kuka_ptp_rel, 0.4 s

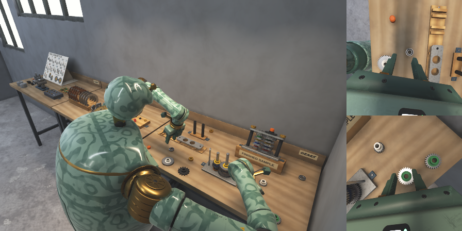R joints 77 51 -80 114 74 -94 -78, 543 -241 904, 50 -7 -86, -14 -99 0, 41. L joints 110 42 -109 121 132 -118 39, 396 236 950, -8 34 -94, 98 21 -1, 41. Torso joints 297. Base. Camera -52 -618 1648, 42 76 -49, 87 -49 -2

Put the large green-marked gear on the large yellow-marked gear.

R: PTP_REL {A1 -2.96, A2 -0.51, A3 -0.85, A4 -1.78, A5 -4.52, A6 3.42, A7 -0.94}
